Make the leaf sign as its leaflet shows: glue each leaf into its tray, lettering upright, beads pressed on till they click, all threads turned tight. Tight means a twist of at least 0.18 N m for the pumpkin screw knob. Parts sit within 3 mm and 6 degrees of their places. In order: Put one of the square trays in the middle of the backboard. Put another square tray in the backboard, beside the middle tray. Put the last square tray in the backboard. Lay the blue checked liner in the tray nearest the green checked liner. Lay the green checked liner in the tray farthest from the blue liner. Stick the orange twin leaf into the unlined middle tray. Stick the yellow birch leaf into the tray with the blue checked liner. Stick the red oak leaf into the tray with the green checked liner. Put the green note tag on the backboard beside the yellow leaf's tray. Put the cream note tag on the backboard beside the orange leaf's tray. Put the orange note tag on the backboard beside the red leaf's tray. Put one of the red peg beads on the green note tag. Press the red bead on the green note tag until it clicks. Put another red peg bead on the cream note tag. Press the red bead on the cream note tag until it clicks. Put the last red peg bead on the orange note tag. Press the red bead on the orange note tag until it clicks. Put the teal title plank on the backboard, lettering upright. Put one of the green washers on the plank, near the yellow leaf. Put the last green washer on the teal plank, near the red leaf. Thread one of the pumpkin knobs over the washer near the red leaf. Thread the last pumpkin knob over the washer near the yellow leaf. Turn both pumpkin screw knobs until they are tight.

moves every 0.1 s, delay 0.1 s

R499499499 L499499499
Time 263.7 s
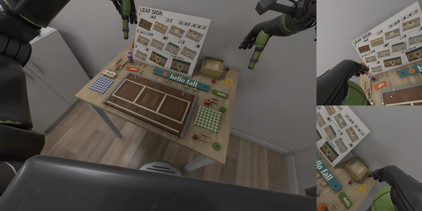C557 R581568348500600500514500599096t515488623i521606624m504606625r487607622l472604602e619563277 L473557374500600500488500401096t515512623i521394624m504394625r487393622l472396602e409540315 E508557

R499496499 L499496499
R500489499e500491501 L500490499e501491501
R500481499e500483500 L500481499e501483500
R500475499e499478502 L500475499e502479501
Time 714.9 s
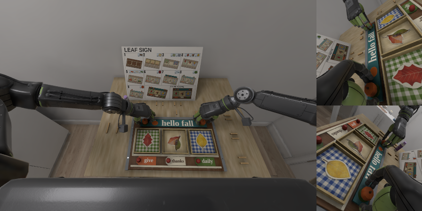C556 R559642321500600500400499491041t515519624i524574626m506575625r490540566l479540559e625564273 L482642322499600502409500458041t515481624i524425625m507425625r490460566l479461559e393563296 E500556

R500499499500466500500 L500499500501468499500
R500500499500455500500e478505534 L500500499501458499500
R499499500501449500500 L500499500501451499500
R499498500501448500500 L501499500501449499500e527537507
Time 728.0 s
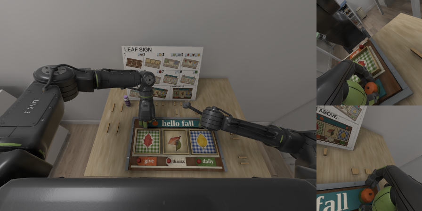C556 R558642321500600499561501579044t515518624i524576625m506576626r490540566l479539560e614592272 L482642322499600502507498600022t519471624i524435625m506434625r490457556l478458551e428566314 E500556

hold
L502498499t493472488m500513494
hold
L502497499500502499500t492472488
L503497499500508499500
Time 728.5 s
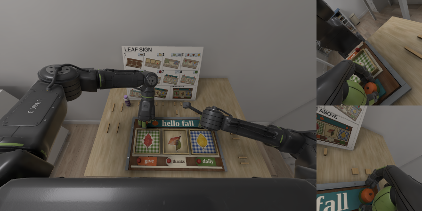C556 R558642321500600499561501579044t515518624i524576625m506576626r490540566l479539560e614592272 L482642322499600502512498599021t519470624i524435625m506433625r490457556l478458551e429566314 E500556

L504498498501514500500e512494503
L504497498501511500500t491473489m500515494
hold
hold
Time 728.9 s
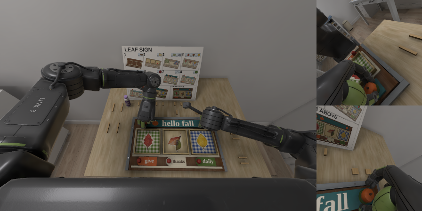C556 R558642321500600499561501579044t515518624i524576625m506576626r490540566l479539560e614592272 L482642322499600502524498597021t520470624i524436625m506433625r490457556l478458551e432565314 E500556

Lt489473489i498513496
Lt496481493i499510497m500511496
Lt496493498i500503499m500504499
Lt500501500i500499500m500499500
Lt499503500i499497500m500497500
Lt499505500i499496500m500495500
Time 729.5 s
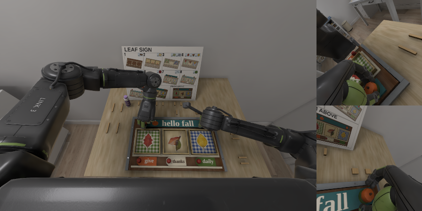C556 R558642321500600499561501579044t515518624i524576625m506576626r490540566l479539560e614592272 L482642322499600503525498597025t521472624i525434625m505431625r490457556l478458551e432565315 E500556

Lt496511500i499491500m500490500r500502504l500502504
Lt494511500i499491500m501495500l500501503
Lt496506500i499494500r500502507l501502505
L498500499t498501500i500499500r500501504l501501503
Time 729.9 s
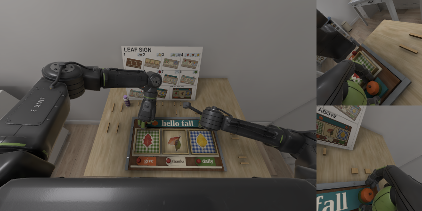C556 R558642321500600499561501579044t515518624i524576625m506576626r490540566l479539560e614592272 L483641322499600503525498597045t516483624i524423625m506424625r490459559l478460554e432565315 E500556

Li500501500r500500504
Lr500500502l500500502
Li500501500r500500502
Lr500500502l500500502
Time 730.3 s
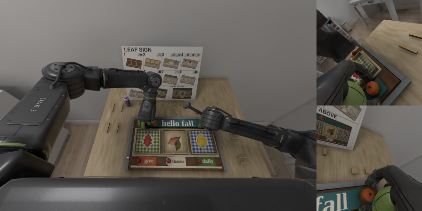C556 R558642321500600499561501579044t515518624i524576625m506576626r490540566l479539560e614592272 L483642322499600503525498597044t516483624i524424625m506424625r490459565l478461558e432565315 E500556

Ll500500502
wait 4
L499500499
hold
hold
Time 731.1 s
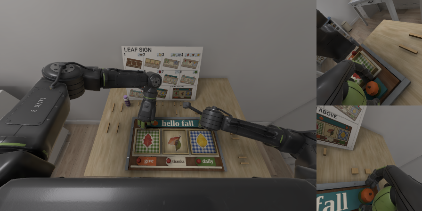C556 R558642321500600499561501579044t515518624i524576625m506576626r490540566l479539560e614592272 L483642322499600503525498597044t516483624i524424625m506424625r490459566l478461559e432565315 E500556

hold
R499490499t500499500i499501500m500501500 L499491499t499501500i500499500m500499500
R500480499500499500500e503491505 L498482499
R502476499500494500500e509484502 L492476498500496500500
R505477499500489500500 L485475496500490500500
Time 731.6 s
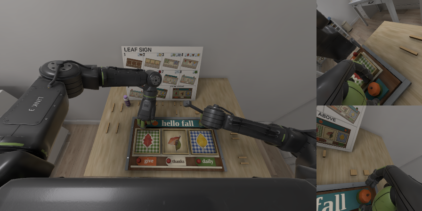C556 R558636321500600499559501581045t515517624i523577625m506577626r490540566l479539560e615588273 L482637321499600503525498597045t515483624i524424625m506424625r490459566l478461559e429562315 E500556

R507481499501485500500 L480480495500486500500
R508486499501482500500 L476486494500483500500
R508490499500481500500 L475489494500482500500
R509490499500481500500 L475489495499482499500
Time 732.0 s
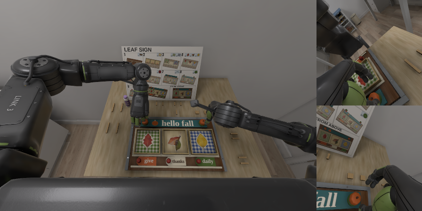C556 R562629321500600500538500592045t515517624i523577625m506577626r490540566l479539560e624579266 L473629320499600503502497600045t515483624i524423625m506423625r490459566l478461559e414558310 E500556

R509490499500481500500 L475489495499482499500e468492485
R509490498500481500500 L475489495500483500500
R509490496500481500500 L475489495500483500500
R509490494501481500500 L475489494500482500500
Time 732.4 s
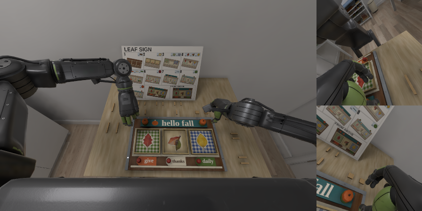C556 R566625321501600499510501600045t515517624i523577625m506577626r490540566l479539560e630567256 L462624318499600502475498597045t515483624i524423625m506423625r490459566l478461559e399555302 E500556

R509490492501481500500 L474490494500482500500
R509490489500481501500 L475490495500482499500
R508490488500482501500 L475489495500482499500
R508491488500482500500 L475489495500483500500e475493474
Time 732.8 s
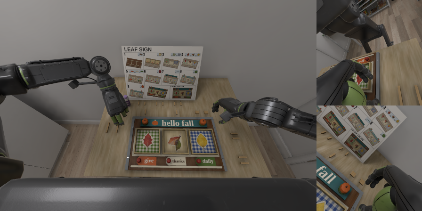C556 R570621317500600500481500598045t515517624i523577625m506577626r490540566l479539560e634555245 L452620316499600502449498586045t515483624i524423625m506423625r490459566l478461559e386553291 E500556

R508492490500482500500 L475489495500483500500e477493473
R508492493500484500500e500490491 L476490495500482500500e479495471
R509492494500483500500e499489486 L475490495500482500500
R510491494500481500500e498488488 L475489494499482500500
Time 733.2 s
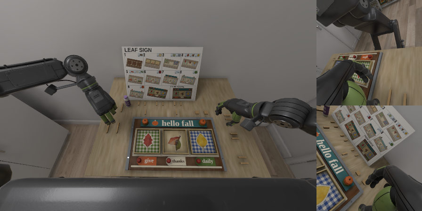C556 R574619314501600500456500590045t515517624i523577625m506577626r490540566l479539560e634549237 L441616314499600502428498569045t515483624i524423625m506423625r490459566l478461559e377551278 E500556

R510491494500481500500 L475489494500482500500
R509491494500481500500 L475490494500483500500
R509489495500481500500 L475489495500483500500
R510490495500481500500 L476489495500482500500
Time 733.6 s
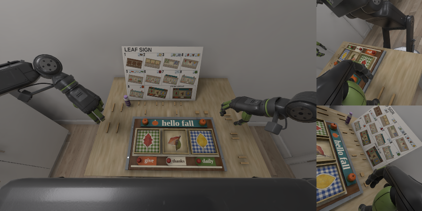C556 R579615312501600500432500574045t515517624i523577625m506577626r490540566l479539560e634545234 L430612312499600501412498547045t515483624i524423625m506423625r490459566l478461559e370551264 E500556

R509490495500480501500 L476489495500482500500
R509491494500480501500 L476489495500482500500
R509491495500482500500 L475489495500482500500
R509492495500483499500 L476490495500483500500
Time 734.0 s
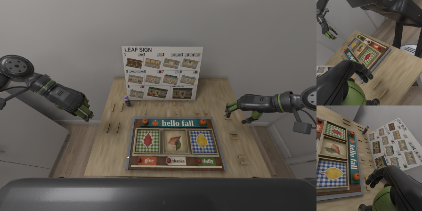C556 R583611310500600501414500551045t515517624i523577625m506577626r490540566l479539560e634545233 L419607310499600501402499521045t515483624i524423625m506423625r490459566l478461559e367552249 E500556

R509492495500482500500 L479491495500485500500
R509491495500482500500 L484493497500488500500
R510491496500482500500 L491496499500493500500
R511491496499482500500 L497498499
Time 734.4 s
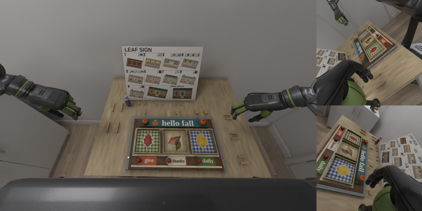C556 R587606308500600501403500522045t515517624i523577625m506577626r490540566l479539560e634547236 L410604308499600501400499500045t515483624i524423625m506423625r490459566l478461559e366552241 E500556

R509492496499483500500
R507494496500486500500
R504496497
R501498499500498499500
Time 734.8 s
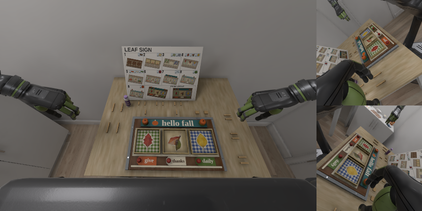C556 R590604306499600501400499503045t515517624i523577625m506577626r490540566l479539560e634548238 L410604308499600501400499500045t515483624i524423625m506423625r490459566l478461559e366552240 E500556

hold
hold
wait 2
R501500500 L501499500
hold
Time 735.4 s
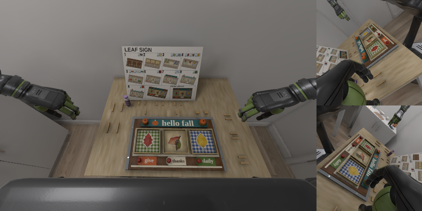C556 R590604306500600501400500502045t515517624i523577625m506577626r490540566l479539560e634549238 L410604308499600501400499500045t515483624i524423625m506423625r490459566l478461559e366552241 E500556

hold
L500500500
hold
hold
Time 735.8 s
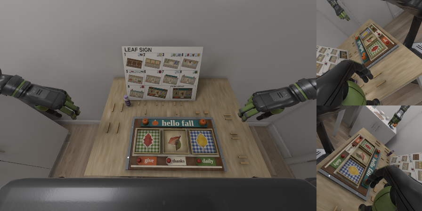C556 R591604306500600501400500502045t515517624i523577625m506577626r490540566l479539560e634549238 L411604308499600501400499500045t515483624i524423625m506423625r490459566l478461559e366552241 E500556

hold
hold
hold
hold
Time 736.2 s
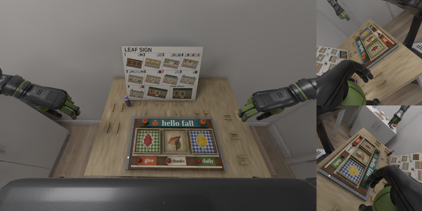C556 R591604306500600501400500503045t515517624i523577625m506577626r490540566l479539560e634549238 L411604308499600501400499500045t515483624i524423625m506423625r490459566l478461559e366552241 E500556

done
